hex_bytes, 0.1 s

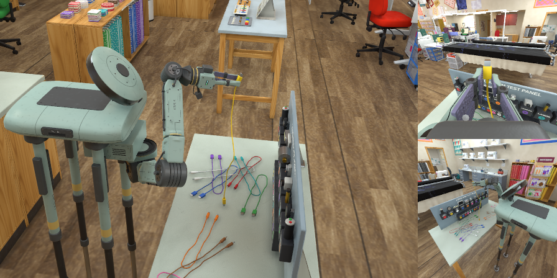R 120 671 1542, 95 20 23, 24 2 -97, 16. Base. Camera 1259, 2 52 86, 100 -3 0

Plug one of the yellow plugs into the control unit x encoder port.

70577E8CB7D7722847FEF800800800
